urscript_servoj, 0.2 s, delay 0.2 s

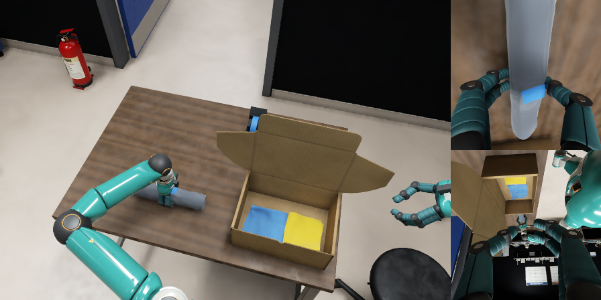R joints 156 93 -85 77 -29 103 42, 439 -266 390, -1 70 -71, -100 0 1, 25, tips 0 -22 146, 12 21 147, -12 21 147. L joints 129 101 -99 109 -81 76 34, 497 396 35, 13 1 -99, 99 1 13, 49, tips 0 34 146, 12 -32 147, -12 -32 147. Torso joints 350. Base. Camera -82 41 1184, 58 15 -80, 27 -96 1
servoj([2.7237, 1.6190, -1.4850, 1.3451, -0.5035, 1.8018, 0.7353]) # right
rq_move(204) # right
set_thumb([0.000, -0.022, 0.146]) # right
set_index([0.012, 0.021, 0.147]) # right
set_middle([-0.012, 0.021, 0.147]) # right
servoj([2.2447, 1.7705, -1.7343, 1.9007, -1.4053, 1.3328, 0.5874]) # left
rq_move(155) # left
set_thumb([0.000, 0.034, 0.146]) # left
set_index([0.012, -0.032, 0.147]) # left
set_middle([-0.012, -0.032, 0.147]) # left
set_torso([0.350])
set_base([0.000, 0.000, 0.0000])

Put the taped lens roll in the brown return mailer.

servoj([2.7221, 1.6209, -1.4856, 1.3473, -0.5030, 1.8005, 0.7340]) # right
set_thumb([0.000, -0.021, 0.146]) # right
set_index([0.012, 0.020, 0.147]) # right
servoj([2.3048, 1.7725, -1.7422, 1.8874, -1.3826, 1.3810, 0.5796]) # left
rq_move(186) # left
set_thumb([0.000, 0.012, 0.140]) # left
set_index([0.012, -0.015, 0.143]) # left
set_middle([-0.012, -0.015, 0.143]) # left
set_base([0.000, 0.000, 0.0001])
